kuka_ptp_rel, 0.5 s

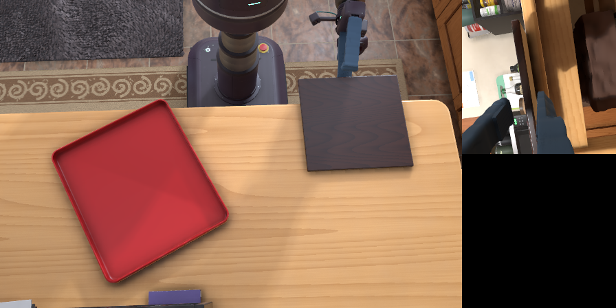R joints -92 35 -6 24 113 -28 -72, 334 255 -9, 98 -18 1, 0 -1 -100, 37. Torso joints 307. Camera 854 -54 986, -31 1 -95, 4 100 0

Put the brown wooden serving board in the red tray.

PTP_REL {A1 4.95, A2 -0.41, A3 0.77, A4 0.61, A5 -6.41, A6 -0.51, A7 1.63}
GRIP(26.1)
